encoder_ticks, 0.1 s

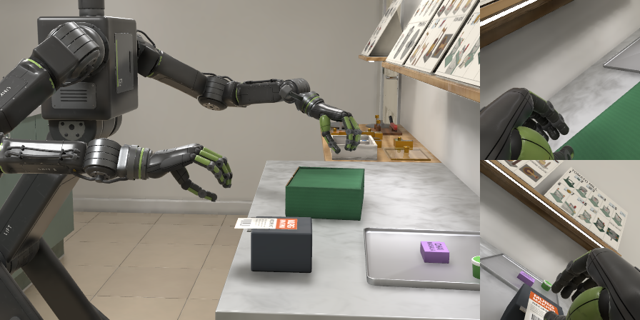R joints -44 40 34 120 106 -11 -55, 389 -424 137, 72 9 -69, 69 5 72, 23, tips 15 28 124, 21 66 126, 4 67 125, -12 67 121, -28 69 109. L joints 57 36 -58 82 60 -37 18, 642 111 138, 22 -35 -91, -87 36 -34, 15, tips 16 -34 123, 21 -63 125, 4 -65 125, -13 -67 122, -28 -69 110. Torso joints 435. Base. Camera 571 -1745 415, -10 98 -17, 99 10 0
1544,2500,2431,3411,3254,1925,1421,23,15,28,124,21,66,126,4,67,125,-12,67,121,-28,69,109,2697,2455,1384,2976,2731,1623,2254,15,16,-34,123,21,-63,125,4,-65,125,-13,-67,122,-28,-69,110,435,0,0,2048

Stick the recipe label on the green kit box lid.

1546,2421,2489,3396,3267,1867,1367,23,15,28,124,21,66,126,4,67,125,-12,68,122,-28,69,109,2700,2454,1383,2970,2741,1623,2242,24,15,-27,124,21,-67,125,4,-67,125,-12,-67,122,-28,-69,110,435,0,0,2048
